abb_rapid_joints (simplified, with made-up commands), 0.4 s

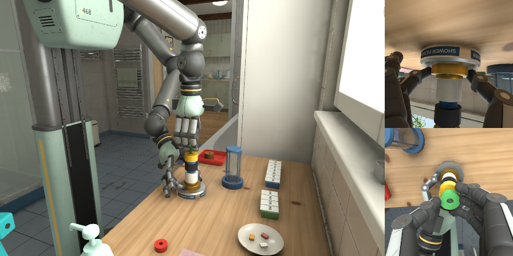R joints 82 19 -110 86 -67 -6 -113, 520 -88 163, 0 0 -100, 0 -100 0, 28, tips 0 -22 145, 23 18 146, 0 24 147, -23 18 146. L joints 43 12 -113 76 25 -46 -16, 512 -87 35, 70 -34 -62, 43 90 0, 52, tips 0 37 144, 23 -78 145, 0 -33 146, -23 -78 145. Torso joints 902. Base. Camera 773 -702 385, -36 90 -25, 93 38 0
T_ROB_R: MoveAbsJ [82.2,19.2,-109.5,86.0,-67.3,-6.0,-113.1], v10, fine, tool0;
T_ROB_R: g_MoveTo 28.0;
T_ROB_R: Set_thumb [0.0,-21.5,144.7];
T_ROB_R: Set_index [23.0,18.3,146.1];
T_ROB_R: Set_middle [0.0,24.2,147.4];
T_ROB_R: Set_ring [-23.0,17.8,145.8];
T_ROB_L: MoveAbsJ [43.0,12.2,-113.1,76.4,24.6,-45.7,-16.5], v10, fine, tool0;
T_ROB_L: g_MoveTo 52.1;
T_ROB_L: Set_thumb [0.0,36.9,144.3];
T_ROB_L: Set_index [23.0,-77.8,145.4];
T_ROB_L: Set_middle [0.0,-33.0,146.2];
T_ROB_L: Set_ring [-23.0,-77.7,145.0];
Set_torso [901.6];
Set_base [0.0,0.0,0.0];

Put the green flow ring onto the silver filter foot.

T_ROB_R: MoveAbsJ [80.8,18.6,-110.2,84.3,-66.0,-6.6,-114.2], v40, fine, tool0;
T_ROB_R: g_MoveTo 13.2;
T_ROB_R: Set_thumb [0.0,-20.2,144.9];
T_ROB_R: Set_index [23.0,19.3,146.1];
T_ROB_R: Set_middle [0.0,18.2,145.4];
T_ROB_R: Set_ring [-23.0,20.1,146.1];
T_ROB_L: MoveAbsJ [42.9,12.1,-113.1,76.1,24.4,-45.6,-16.4], v10, fine, tool0;
T_ROB_L: g_MoveTo 37.4;
T_ROB_L: Set_thumb [0.0,5.1,134.5];
T_ROB_L: Set_index [23.0,-77.7,145.5];
T_ROB_L: Set_middle [0.0,12.1,127.1];
T_ROB_L: Set_ring [-23.0,-77.8,144.9];
Set_base [0.1,0.1,0.0];
